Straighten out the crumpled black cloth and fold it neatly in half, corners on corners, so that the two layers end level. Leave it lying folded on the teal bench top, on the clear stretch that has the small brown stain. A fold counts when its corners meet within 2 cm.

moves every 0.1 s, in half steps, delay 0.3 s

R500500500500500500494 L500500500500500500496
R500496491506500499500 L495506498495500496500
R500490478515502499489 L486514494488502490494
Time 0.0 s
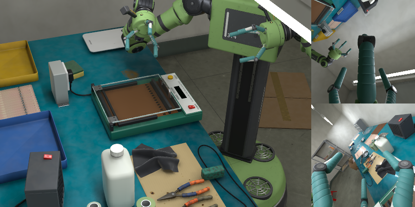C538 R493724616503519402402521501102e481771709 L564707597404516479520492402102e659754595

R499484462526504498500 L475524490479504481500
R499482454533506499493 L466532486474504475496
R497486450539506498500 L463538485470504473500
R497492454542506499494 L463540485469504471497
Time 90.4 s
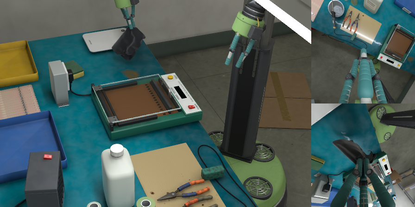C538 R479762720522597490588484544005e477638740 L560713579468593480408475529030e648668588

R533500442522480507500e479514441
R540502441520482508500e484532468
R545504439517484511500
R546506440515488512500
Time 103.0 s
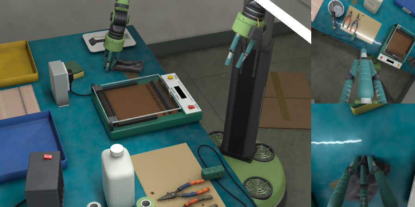C538 R453806714477597492425488565027e482687745 L560713579468593481408475529030e648668588

R487436527502506504500
R490454521
Re498480505
R500496500e513506520
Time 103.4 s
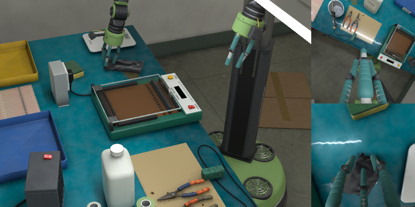C538 R451796716475597493426486566044e478677744 L560713579468593481408475529030e648668588

R500500500e524518533
Re527520535
Re534526539
Re542534542
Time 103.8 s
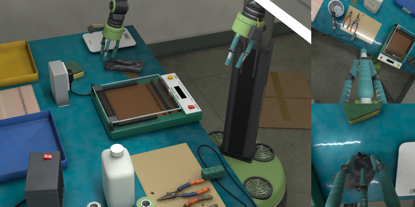C538 R451794717475597493427486567044e479675747 L560713579468593481408475529030e648668588

Re550542544
Re552546540
Re558550538
Re561554531
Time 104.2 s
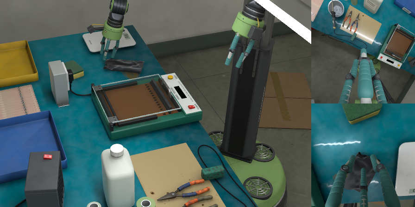C538 R451794717475597493427486567044e486681754 L560712579468593481408475529030e648668588

R500500500e565560525
Re566562518
Re568566510
Re569568503
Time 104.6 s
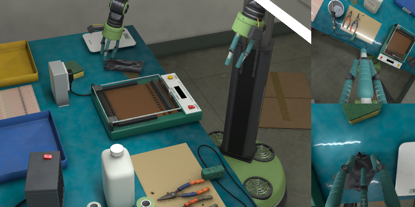C538 R451794717475597493427486567044e497690760 L560712579468593481408475529030e648668588

Re568570492
R497490506501502502517e561556491
R486468525502506504500e541520506
R480450540504508507524
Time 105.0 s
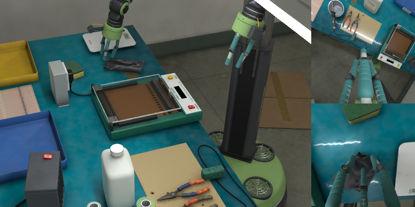C538 R451794717475597493427486567044e509702761 L560713579468593481408475529030e648668588

R480450544505508506500
R485462532503508505500
R490480516
hold
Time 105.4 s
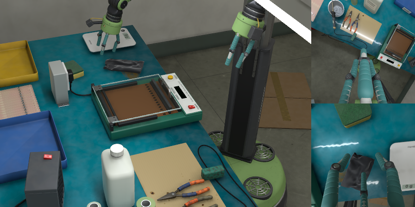C538 R448787723472596496430482569070e515703763 L560713579468593481408475529030e648668588

hold
R499470507503502501505
R500440513504504503511
R501414520505506506500e525482523
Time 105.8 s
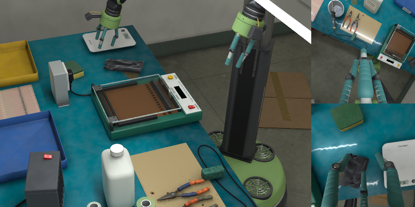C538 R447784725471596497432481571070e516702765 L560713579468593481408475529030e648668588

R501410520505508506504e539502514
R501416520505506506500e539514505
R499430516505506504500e530516501
R499458512e517512498
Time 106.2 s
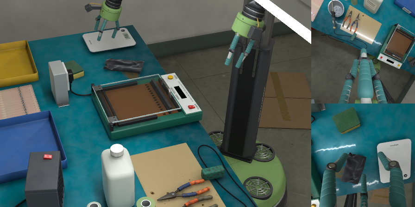C538 R447771728468595501435477573085e520699768 L560713579468593481408475529030e648668588

hold
hold
hold
hold
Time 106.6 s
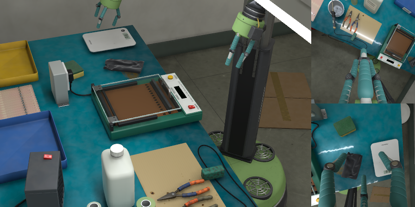C538 R447761730466594503437475574085e524701768 L560713579468593481408475529030e648668588

hold
hold
hold
hold
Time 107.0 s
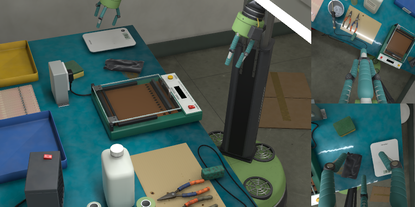C538 R447762730466594503437475574085e524701768 L560713579468593481408475529030e648668588

hold
hold
hold
hold
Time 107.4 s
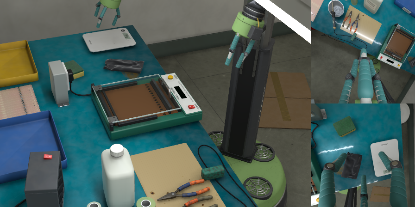C538 R447762730466594503437475574085e523701768 L560713579468593481408475529030e648668588

done
